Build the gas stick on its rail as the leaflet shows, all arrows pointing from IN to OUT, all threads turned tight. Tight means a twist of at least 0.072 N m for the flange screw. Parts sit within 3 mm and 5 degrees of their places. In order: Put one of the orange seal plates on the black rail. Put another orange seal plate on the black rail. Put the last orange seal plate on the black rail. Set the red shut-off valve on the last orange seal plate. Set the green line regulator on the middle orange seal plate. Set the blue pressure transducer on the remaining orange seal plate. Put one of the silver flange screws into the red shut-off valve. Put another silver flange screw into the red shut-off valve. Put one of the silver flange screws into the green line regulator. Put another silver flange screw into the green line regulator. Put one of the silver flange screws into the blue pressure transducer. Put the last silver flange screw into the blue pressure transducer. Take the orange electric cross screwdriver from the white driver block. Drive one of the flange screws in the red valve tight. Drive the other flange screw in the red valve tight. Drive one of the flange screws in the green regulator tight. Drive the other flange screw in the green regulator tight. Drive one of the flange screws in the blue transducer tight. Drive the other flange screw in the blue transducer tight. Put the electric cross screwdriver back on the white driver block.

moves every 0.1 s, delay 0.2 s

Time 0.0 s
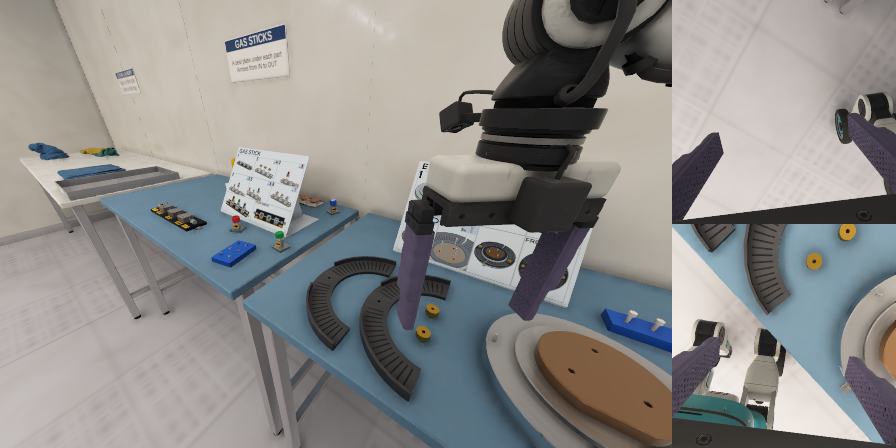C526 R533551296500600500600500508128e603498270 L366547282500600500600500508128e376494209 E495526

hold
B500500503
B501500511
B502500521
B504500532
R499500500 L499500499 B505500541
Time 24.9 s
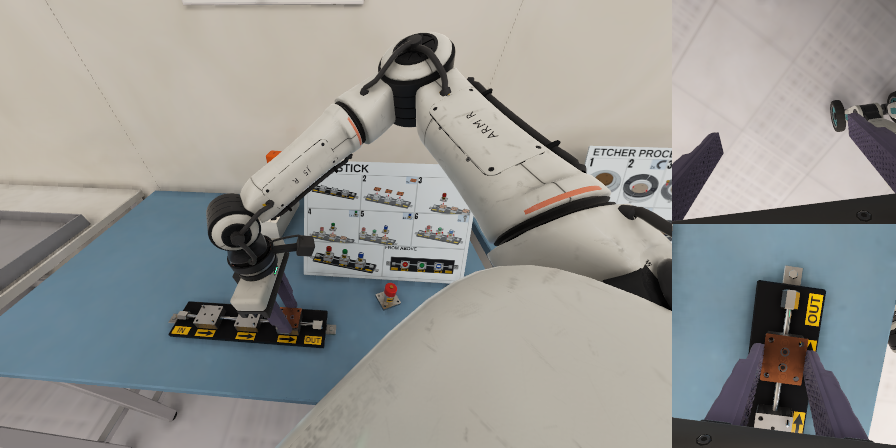C541 R472615307514599499491500400041e523513336 L359541198500600500576500565128e410488144 E459541

R501502500
hold
hold
R501500500500500499514
hold
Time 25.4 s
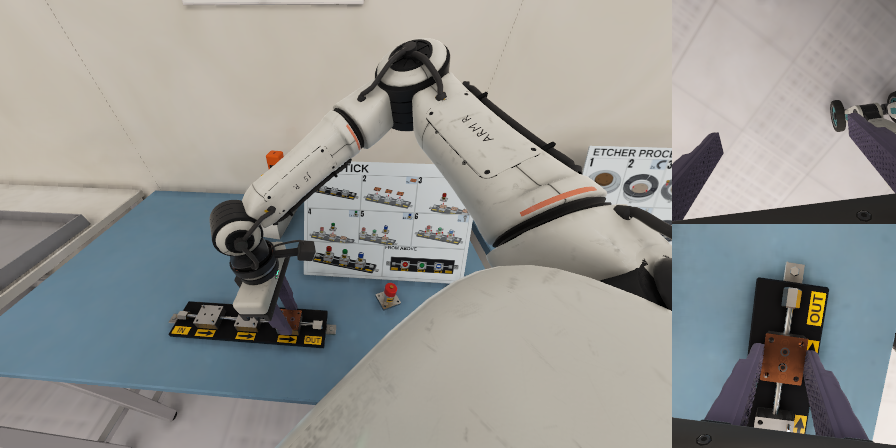C541 R472617308513599499491500400041e523514336 L359542198500600500576500565128e410488144 E459541

hold
hold
hold
hold
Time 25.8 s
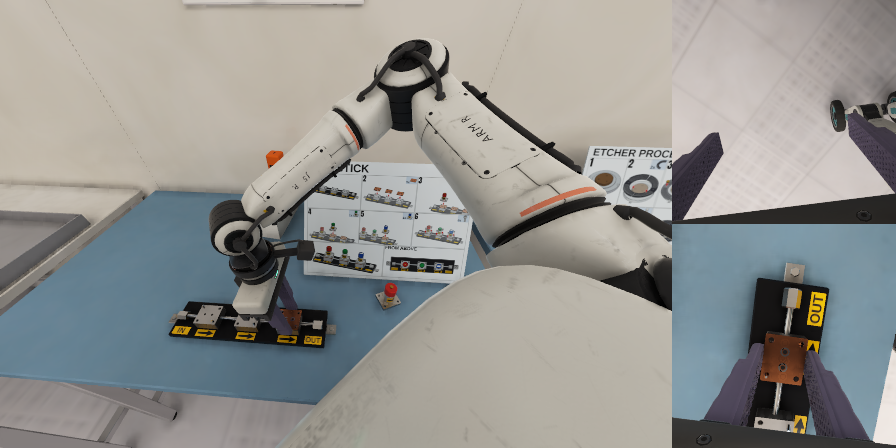C541 R472617308514599499491500400055e522514336 L359542198500600500576500565128e410488144 E459541

R499498500
R500490501
R501479504500498501500
R505468514500494500500
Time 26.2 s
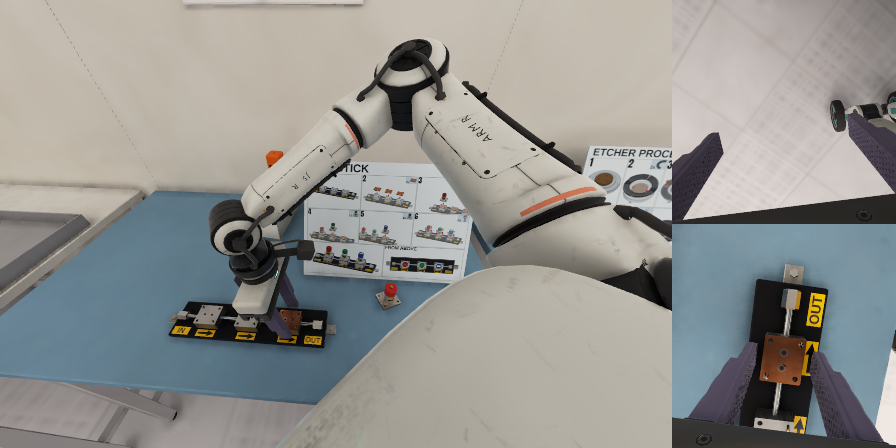C541 R472615308514599499491500400055e523513336 L359542198500600500576500565128e410488144 E459541

R510461524500491500500
R512459529500489500500
R513459531500489499500e529485498
R513460532500489499500
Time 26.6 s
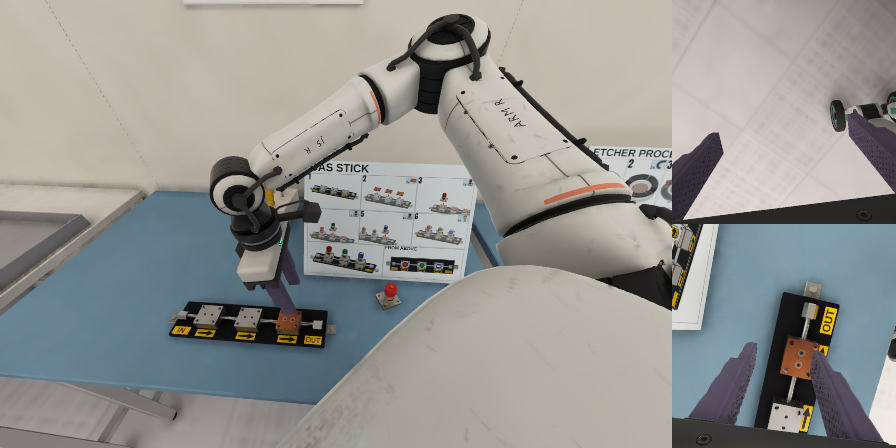C541 R476599317513599501504501400055e535507336 L359542198500600500576500565128e410488144 E459541

R513461532500488499500
R513463534500488499500
R514464535500489499500
R514464536500489499500
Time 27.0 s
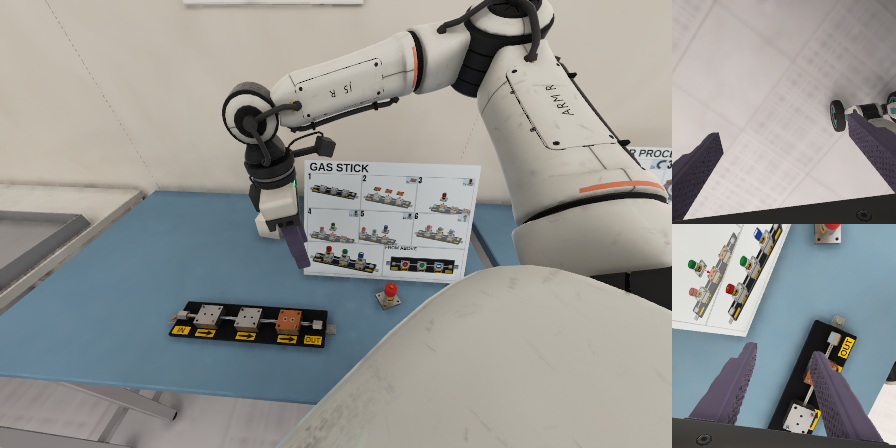C541 R482581331513599503521500402055e547503335 L359541198500600500576500565128e410488144 E459541

R515465537501489499494
R515467538501489500500e513495496
R516468539501488500500e510495496
R516469539501488499500e505497498
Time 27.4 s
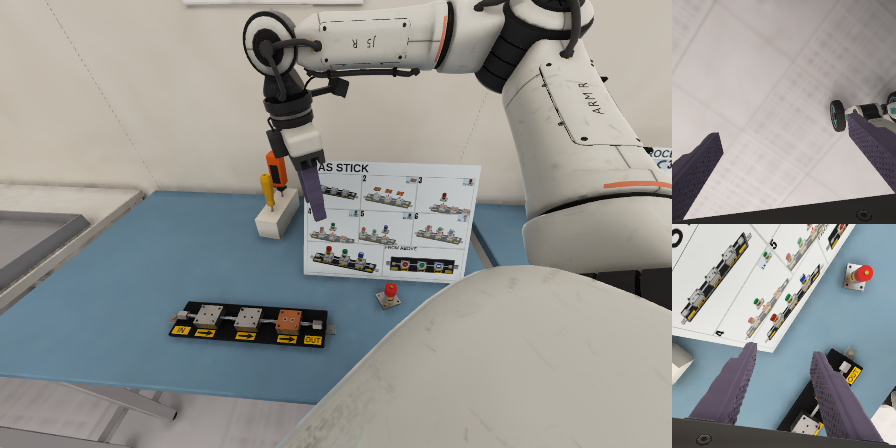C541 R489566348512599505537500407055e555502334 L359541198500600500576500565128e410488144 E459541

R516471540501488499500e503497498
R517475543501488499500
R518480545501487499500
R519488547501485500500
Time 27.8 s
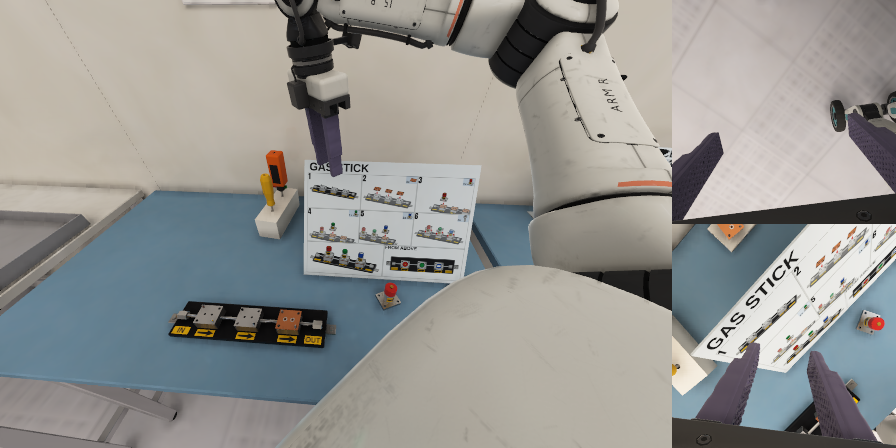C541 R496553366512599508554500416049e557501333 L359541198500600500576500565128e410488145 E459541

R520496548501484500500
R520508547501484499500
R518519545501484499500
R516528542501485499500
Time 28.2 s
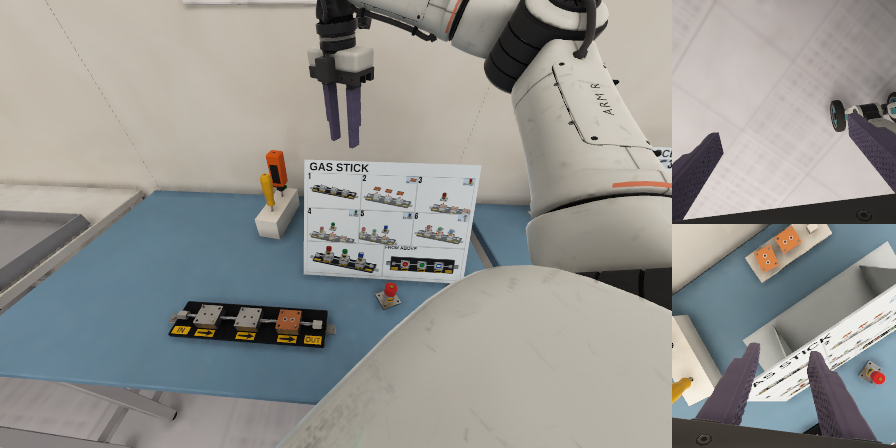C541 R507552388509599510574500433049e556504335 L359541198500600500576500565128e410488145 E459541

R515535537501486499500
R513541532502486500500e502515507
R511544529502487500500
R511546526501488500500
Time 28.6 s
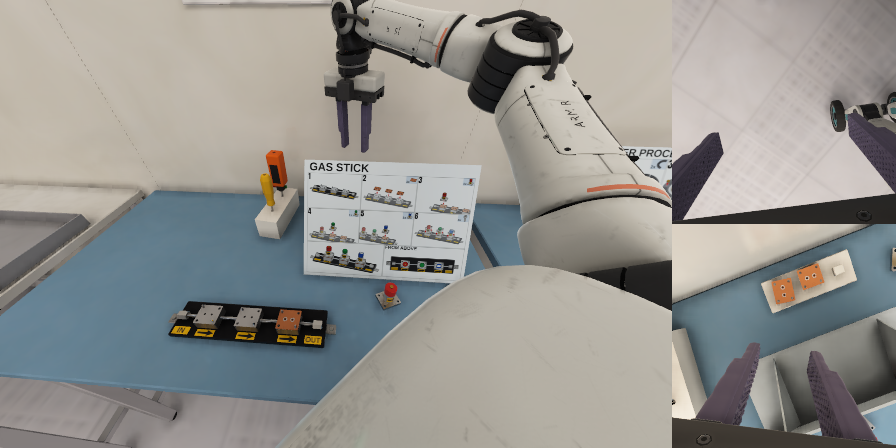C541 R513568404507599512587500450049e555511338 L359541198500600500576500565128e410488144 E459541

R510547524501489500500
R509546522501489500500
R509545520501490500500
R508544516501492500500
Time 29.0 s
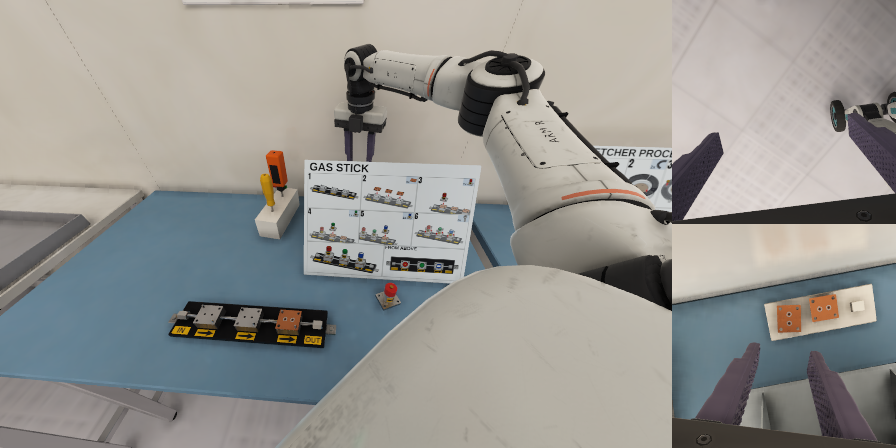C541 R518585413506599513593500464049e554520340 L359541198500600500576500565128e410488144 E459541

R507542512501493500500
R505540507501494501500
R504537503500496501500
R504529499500498500500
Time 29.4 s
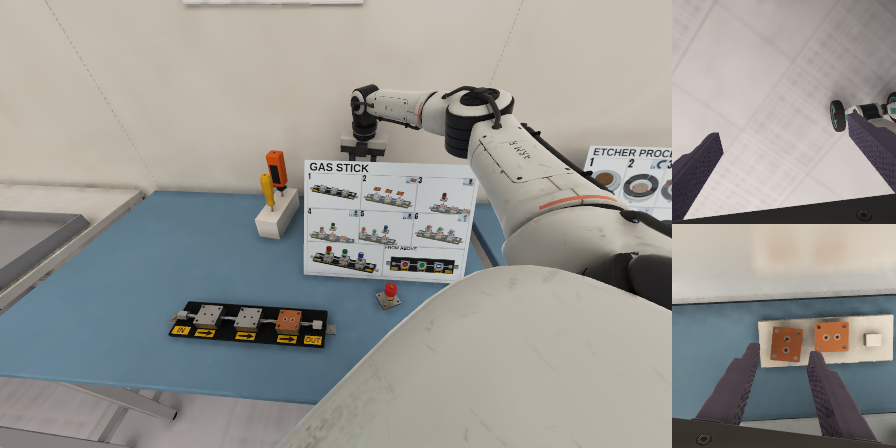C541 R521604418504599515597500475049e553530342 L359541198500600500576500565128e410488144 E459541

R502520497
R501510498
hold
hold
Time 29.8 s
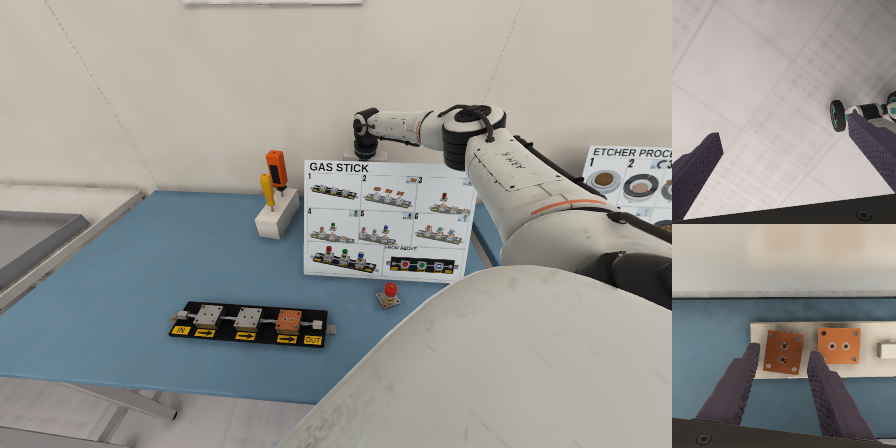C541 R522614418503599515597500476049e554534342 L359541198500600500576500565128e410488144 E459541

R499507500
R499514501
R500514501
R500510500
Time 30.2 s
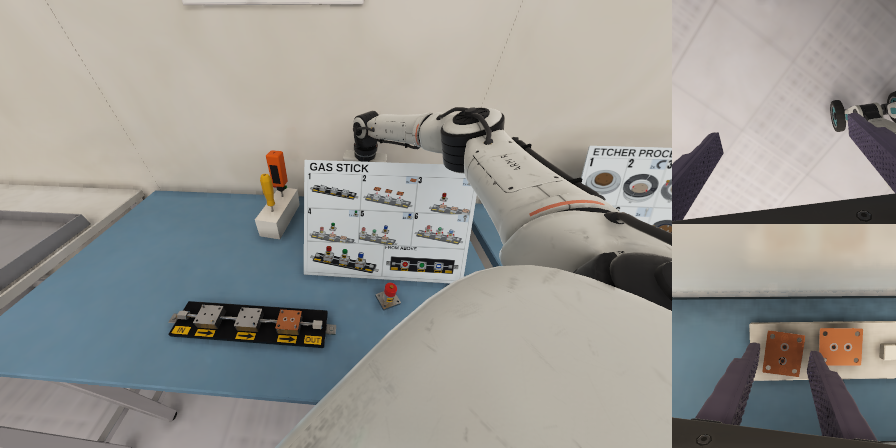C541 R522618418504599514597500476049e553535342 L359541198500600500576500565128e410488144 E459541

R500508500
R500507500
R500505500
hold
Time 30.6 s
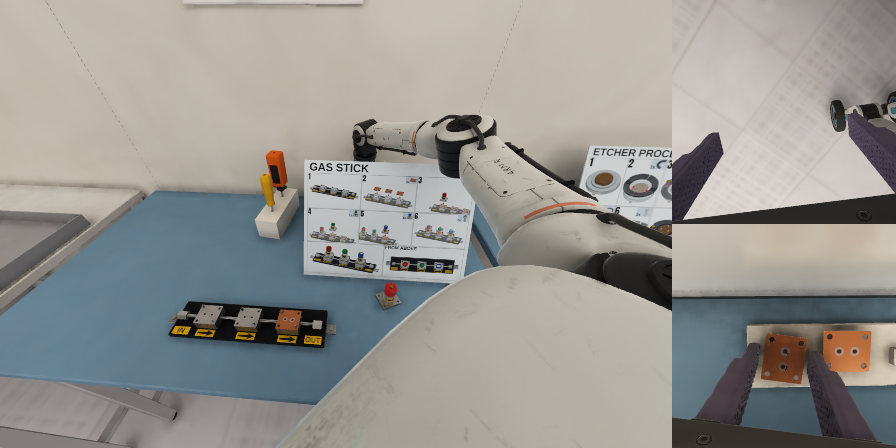C541 R522621418503599515597500476049e552537342 L359541198500600500576500565128e410488144 E459541

hold
R500499500500500500489
hold
hold
hold
